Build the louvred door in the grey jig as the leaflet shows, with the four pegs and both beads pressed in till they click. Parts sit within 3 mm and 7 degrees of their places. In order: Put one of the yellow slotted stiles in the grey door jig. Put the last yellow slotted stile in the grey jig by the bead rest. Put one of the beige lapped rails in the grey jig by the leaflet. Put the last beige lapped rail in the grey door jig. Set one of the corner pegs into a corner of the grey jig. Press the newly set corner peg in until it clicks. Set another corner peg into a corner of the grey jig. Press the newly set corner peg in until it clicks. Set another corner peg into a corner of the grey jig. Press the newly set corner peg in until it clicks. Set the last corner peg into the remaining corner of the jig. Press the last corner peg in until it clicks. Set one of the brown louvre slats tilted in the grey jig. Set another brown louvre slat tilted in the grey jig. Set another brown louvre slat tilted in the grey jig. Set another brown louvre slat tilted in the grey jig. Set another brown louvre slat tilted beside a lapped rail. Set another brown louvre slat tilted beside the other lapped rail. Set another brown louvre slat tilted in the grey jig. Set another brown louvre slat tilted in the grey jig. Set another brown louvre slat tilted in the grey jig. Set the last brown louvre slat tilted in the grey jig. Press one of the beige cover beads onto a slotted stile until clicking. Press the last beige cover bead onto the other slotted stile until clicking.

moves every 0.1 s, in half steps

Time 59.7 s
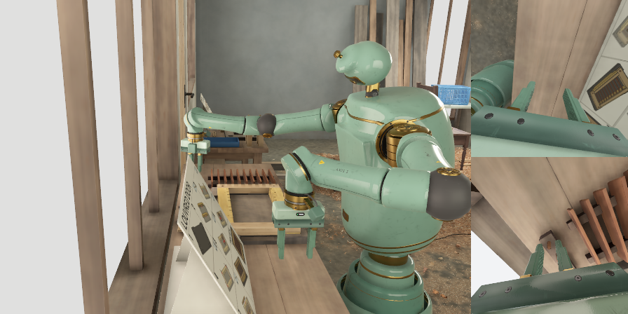C515 R460628657499600500597501474024e533579657 L537620469500600500400500493056e595563427

hold
hold
R502498500500500500476
hold
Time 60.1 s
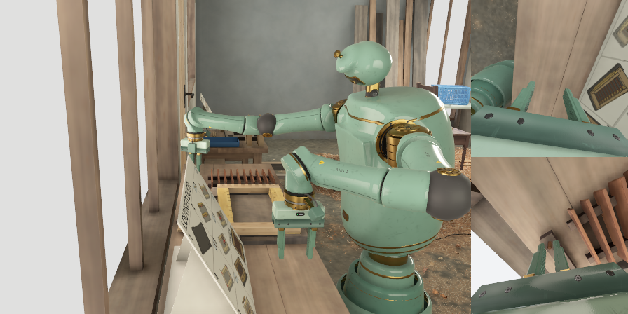C515 R460628657499600499597500474007e533578657 L537620469500600500400500493056e595563427

hold
hold
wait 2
R500484500
R500466498
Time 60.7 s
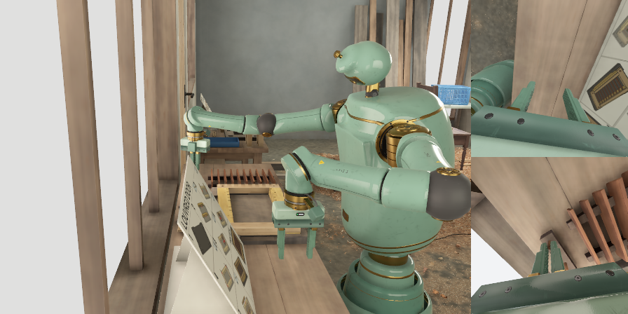C515 R460626657499600500597501474007e533578657 L537620469500600500400500493056e595563427

R503446496
R507436493
R522440468
R538456440
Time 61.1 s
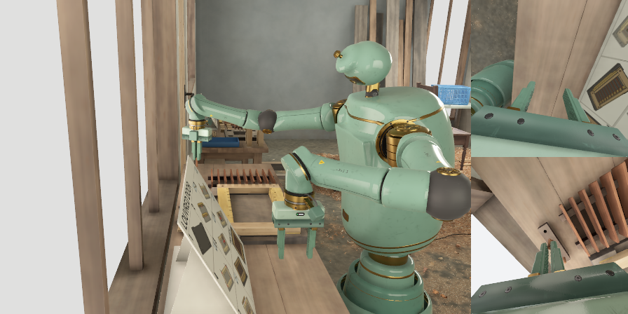C515 R463613652498600500596502474007e534575660 L537620469500600500400500493056e595563427

R552476420
R558492411
R562500408
R562500408
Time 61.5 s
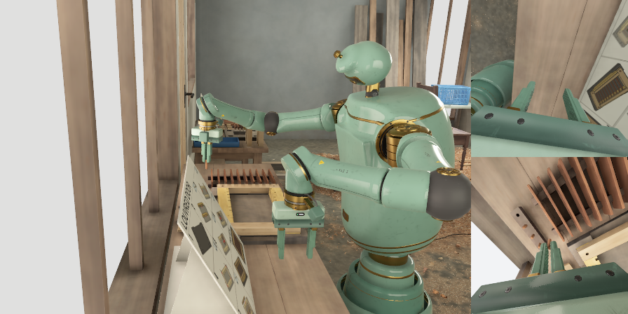C515 R474611634498600500596502474007e538578666 L537620469500600500400500493056e595563427

R562500408
R560502410
R557508413
R552518422
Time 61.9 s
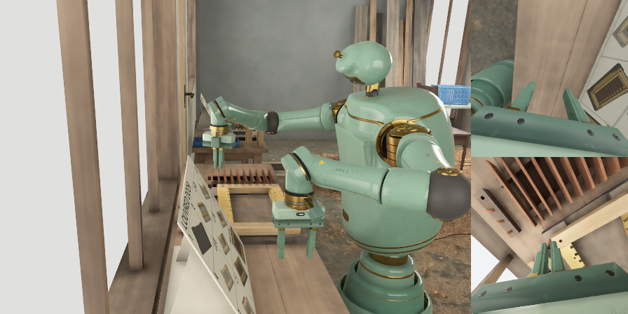C515 R486612616498600500596502474007e538578666 L537620469500600500400500493056e595563427

R534526448
R517530475498500498500
R505520493
hold
